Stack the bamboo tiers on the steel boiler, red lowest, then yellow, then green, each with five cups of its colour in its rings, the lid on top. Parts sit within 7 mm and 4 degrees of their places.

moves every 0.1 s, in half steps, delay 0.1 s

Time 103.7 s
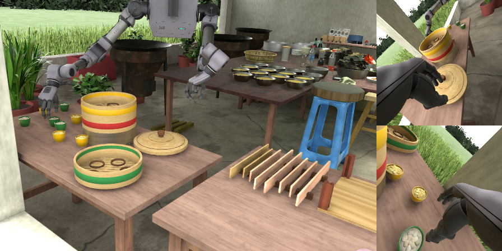C521 R333650666500600500489500401081t515499624i525594626m505595626r489540566l473538559e368585762 L518616662500600500600500506031t515477625i523430625m505430625r489460566l473462559e529587736

B493484542
B494487534
B496490526
B497494516
hold
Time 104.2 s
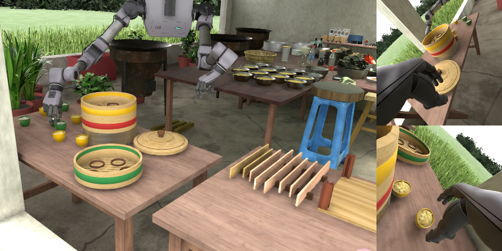C521 R346650649500600500504500400081t515499624i525594626m505595626r489540566l473538559e366585749 L529616672500600500598500521031t515477625i523430625m505430625r489460566l473462559e530587747

hold
hold
hold
hold
hold
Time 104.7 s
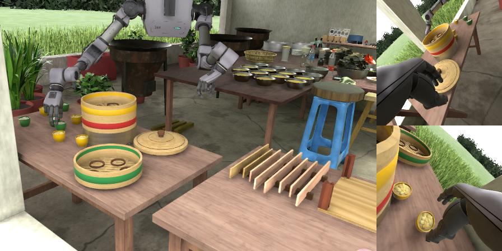C521 R347650647500600500504500400081t515499624i525594626m505595626r489540566l473538559e366585748 L530616673500600501598500522031t515477625i523430625m505430625r489460566l473462559e530587748

R500526500
R500552500
R502562500
R500552500
R498530500
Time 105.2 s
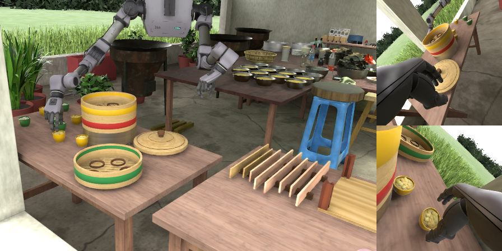C521 R347660648500600500505500400081t515499624i525594626m505595626r489540566l473538559e371586744 L530616673500600501598500522031t515477625i523430625m505430625r489460566l473462559e530587748

hold
hold
hold
R500520500t500502500i500499500m500499500
R500540500t500505500i500495500m500495500
R502542500t500508500i499492500m500492500
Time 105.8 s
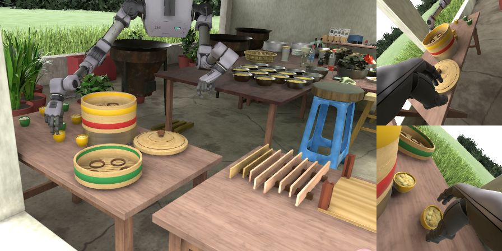C521 R346665648500600500505500400079t515500624i525594626m505595626r489540566l473538559e375586739 L530616673500600501598500522031t515477625i523430625m505430625r489460566l473462559e530587748

R502528500t500510500i499490500m500490500
R500516500t500511500i499490500m500490500
Rt500511500i499490500m500489500
Rt500501500i500499500m500499500
R500498500t501507500i500498500m500498499r500500498l500500499
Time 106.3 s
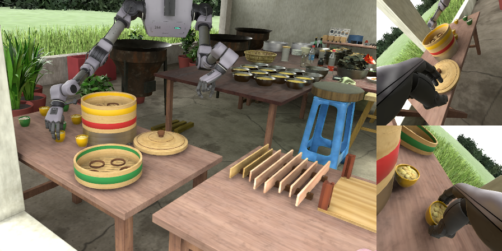C521 R347670648500600500504500400055t515512625i524581626m505581626r489540566l473538559e377585735 L530616673500600501598500522031t515477625i523430625m505430625r489460566l473462559e530587748

R500492500t501514498i500495499m500496498r500500497l500500497
R500482500t501516498i500493499m500493498r500500497
R500458500t501518497i499490499m500490498r500500497l500500498
R502434500i499489499r500500497l500500498
R508412501500502500500r500500497l500500498
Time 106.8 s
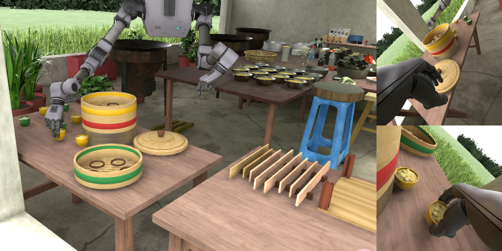C521 R347664648500600500504500400052t515514624i524581625m505581625r489540562l473538556e373586743 L530616673500600501598500522031t515477625i523430625m505430625r489460566l473462559e530587748

R516394501500506500500r500500497l500500498
R528394503500508498500
R538394503500510498500r500501498l500501498
R545396504500512498500
R546396502500514498500
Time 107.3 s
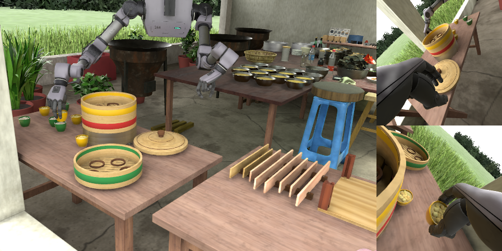C521 R354637648499600500498500400052t515513624i524580625m505581625r488541558l473538553e362584754 L530616673500600501598500522031t515477625i523430625m505430625r489460566l473462559e530587748

R546396502500514500500r500501499l500501499
R551400503502514500500
R569422506502518498500
R589446506500524498500r500501499l500501499
R605476508500528500500
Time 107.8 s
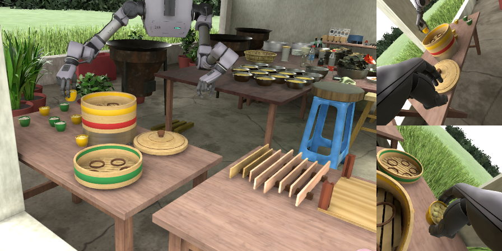C521 R369613650500600500482500402052t515513624i524580625m505581625r488542557l472539552e365586753 L529616673500600501598500522031t515477625i523430625m505430625r489460566l473462559e529587748

R613494508500532500500
R615506508502532500500
R615516508502530500500
R611530508502530500500
R607540508500528500500
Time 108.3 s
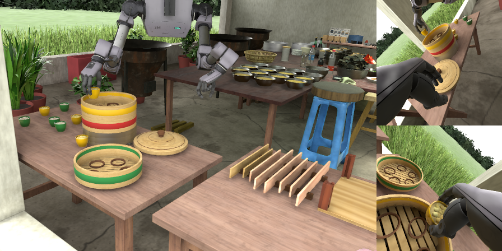C521 R398614652500600500455500411052t515513624i524580625m505581625r488543556l472540551e407601748 L530616673500600501598500522031t515477625i523430625m505430625r489460566l473462559e529587748

R595550507500526500500
R579558507500520500500
R549560504502512500500
R518554502
R502534500500502500500
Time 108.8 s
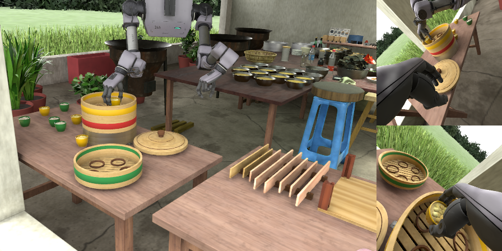C521 R417626654500600500440500420052t515513624i524580625m505581625r488543556l472540551e427602751 L530616673500600501598500522031t515477625i523430625m505430625r489460566l473462559e530587748

hold
hold
hold
hold
hold
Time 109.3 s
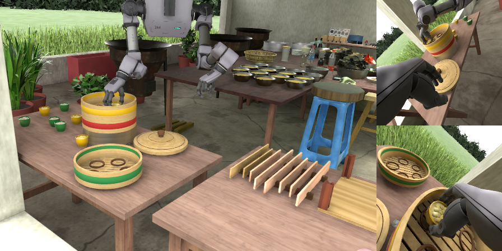C521 R417631654500600500439500421052t515513624i524580625m505581625r488543556l472540551e427603753 L530616673500600501598500522031t515477625i523430625m505430625r489460566l473462559e530587748

R500508500t501509499i500495499m500495499
R500514500t501500500i500499500m500499500
R500510500t500499500i500501500m500501500
Ri500501500
Ri500501500m500501500
Rt500499500i500501500m500501500
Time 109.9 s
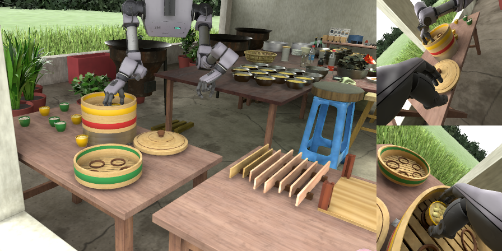C521 R417633654500600500439500421056t515511624i524582625m505582625r488543556l472540551e427603753 L530616673500600501598500522031t515477625i523430625m505430625r489460566l473462559e530587748

R500492500t500495500i500505500m500505500
R500480500t500492500i501508500m500508500r500498505l500499504
R500460500t500490500i501510500m500510500r500499505l501497505
R500444500i501508500m500508500r500499505l501498506
R500438500r500499505l500499504
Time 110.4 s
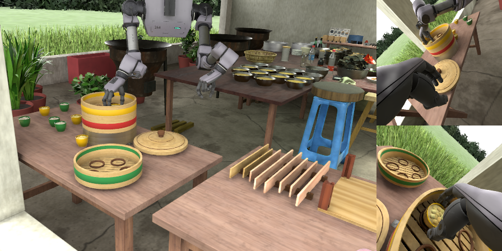C521 R417627654500600500439500421075t515501624i525592625m505592625r488541560l473538555e428602751 L530616673500600501598500522031t515477625i523430625m505430625r489460566l473462559e530587748

R500446500r500499505l500500503
R500466500l500500502
hold
hold
hold
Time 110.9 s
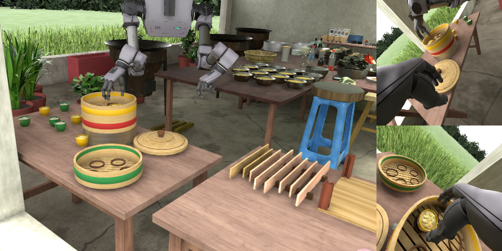C521 R417617654500600500439500421081t515499624i525595625m505595625r489540566l473538559e429601748 L530616673500600501598500522031t515477625i523430625m505430625r489460566l473462559e530587748

B499501495
B494505481
B489510463
B485514450
B484514448
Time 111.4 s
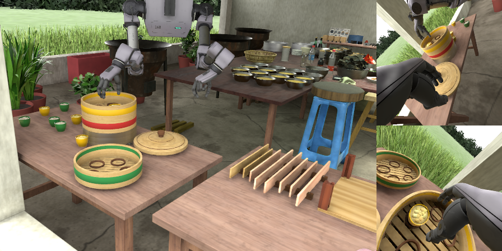C521 R406617664500600500432500427081t515499624i525595625m505595625r489540566l473538559e426601757 L520616672500600501599500512031t515477625i523430625m505430625r489460566l473462559e527587747

B487511458
B493506475
hold
hold
hold
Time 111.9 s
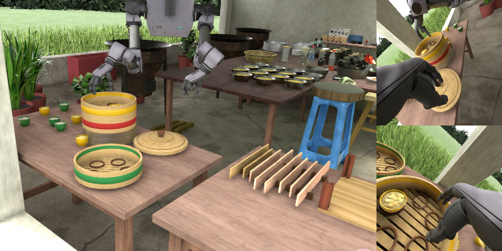C521 R397617673500600500426500432081t515499624i525595625m505595625r489540566l473538559e425601765 L512616672500600500600500504031t515477625i523430625m505430625r489460566l473462559e524587746

hold
hold
hold
R488498525
R475496555
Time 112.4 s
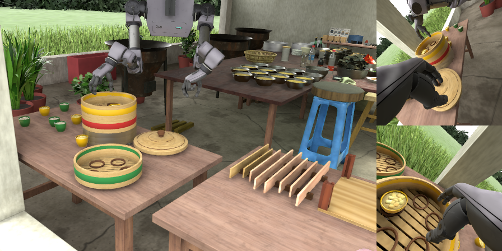C521 R397617675500600500426500432081t515499624i525595625m505595625r489540566l473538559e425602766 L512616672500600500600500504031t515477625i523430625m505430625r489460566l473462559e524587746

R463498580
R458498590
R456500594
R456506594
R463530580
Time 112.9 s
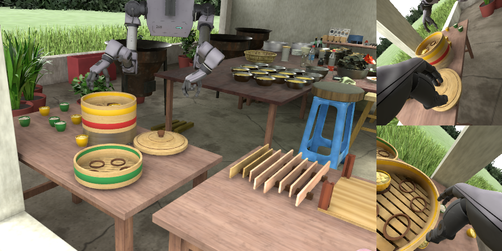C521 R387617696500600500426500432081t515499624i525595625m505595625r489540566l473538559e415606782 L512616673500600501600500504031t515477625i523430625m505430625r489460566l473462559e524587746

R471558561
R483582538
R492598521
R499604508
R498604504
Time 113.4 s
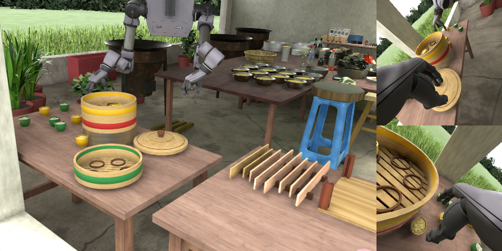C521 R382639708500600500426500432081t515499624i525595625m505595625r489540566l473538559e406607804 L512616673500600501600500504031t515477625i523430625m505430625r489460566l473462559e524587746

R498600502
R500594502
R502578500
R502556500
R500530498
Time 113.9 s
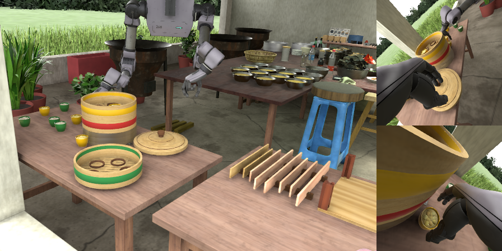C521 R382660708500600500426500432081t515499624i525595625m505595625r489540566l473538559e408607806 L512616673500600501600500504031t515477625i523430625m505430625r489460566l473462559e524587746

R498510500
hold
R500500500
R500504500t500503500i500498500m500498500
R500520498t500506500i499495500m500495500
